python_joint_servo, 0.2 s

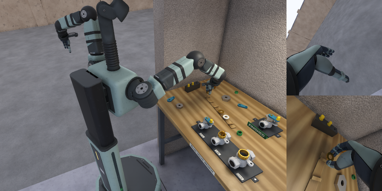R joints 115 12 -11 69 -38 -19 -38, 626 -233 53, 1 -2 -100, 70 71 -1, 22, tips 12 22 104, 20 58 105, 5 56 105, -8 34 50. L joints 167 10 -115 111 -43 -23 -7, 74 630 319, 0 3 -100, -31 -95 -2, 81, tips 13 10 103, 18 -89 104, 3 -89 105, -11 -90 102. Torso joints 718. Base. Camera -384 -748 810, 52 63 -58, 74 -67 -7
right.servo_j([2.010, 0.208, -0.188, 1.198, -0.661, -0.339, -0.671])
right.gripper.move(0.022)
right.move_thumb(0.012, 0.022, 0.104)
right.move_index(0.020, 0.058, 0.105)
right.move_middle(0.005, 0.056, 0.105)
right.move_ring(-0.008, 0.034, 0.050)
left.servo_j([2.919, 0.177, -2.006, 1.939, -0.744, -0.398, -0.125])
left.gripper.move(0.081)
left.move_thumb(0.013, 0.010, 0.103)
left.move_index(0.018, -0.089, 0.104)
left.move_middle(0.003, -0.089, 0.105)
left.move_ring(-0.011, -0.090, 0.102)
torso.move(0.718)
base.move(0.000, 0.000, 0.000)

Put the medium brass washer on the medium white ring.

right.servo_j([2.009, 0.209, -0.188, 1.198, -0.661, -0.339, -0.671])
right.gripper.move(0.007)
right.move_thumb(0.013, 0.030, 0.102)
right.move_index(0.019, 0.054, 0.104)
right.move_middle(0.005, 0.053, 0.104)
right.move_ring(-0.008, 0.034, 0.049)
